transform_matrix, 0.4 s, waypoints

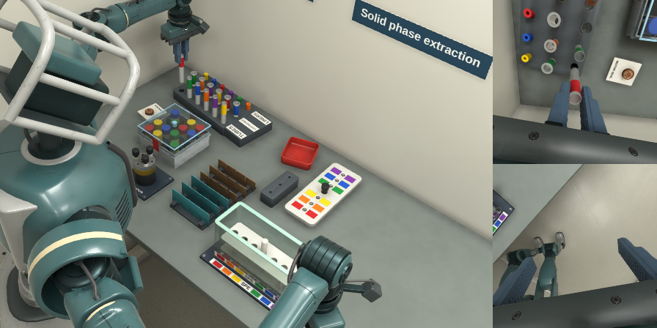R 381 -380 277, 0 0 -100, 0 -100 0, 110. L 423 670 157, 1 0 -100, -91 -41 -1, 15. Base. Camera 59 -855 1188, 27 68 -68, 95 -32 6
right matrix: 1.000 0.000 0.002 0.381 0.000 -1.000 -0.004 -0.380 0.002 0.004 -1.000 0.277; gripper: 0.110
left matrix: 0.413 -0.911 0.009 0.423 -0.911 -0.413 0.001 0.670 0.003 -0.009 -1.000 0.157; gripper: 0.015
base: 0.000 0.000 0.000

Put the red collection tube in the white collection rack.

left matrix: 0.420 -0.907 0.002 0.419 -0.907 -0.420 0.001 0.598 0.000 -0.002 -1.000 0.211; gripper: 0.010
